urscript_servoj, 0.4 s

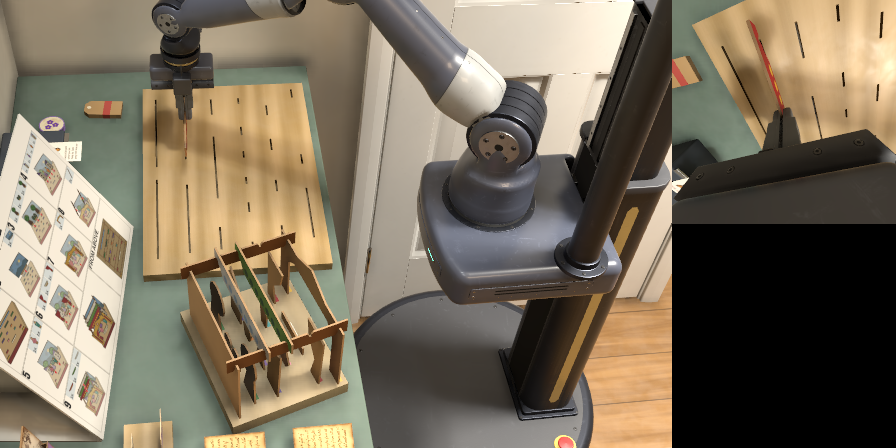R joints 28 58 58 0 65 -116, 577 -270 78, 0 0 -100, -100 3 0, 2. Torso joints 498. Base. Camera 561 1105 1283, -14 -66 -74, -99 14 6
servoj([0.4812, 1.0067, 1.0076, 0.0013, 1.1267, -2.0238])
rq_move(251)
set_torso([0.498])
set_base([0.000, 0.000, 0.0000])

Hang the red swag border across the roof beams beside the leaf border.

servoj([0.3550, 0.8157, 1.2069, 0.0056, 1.1224, -1.4806])
rq_move(255)
set_base([0.000, 0.000, -0.0003])
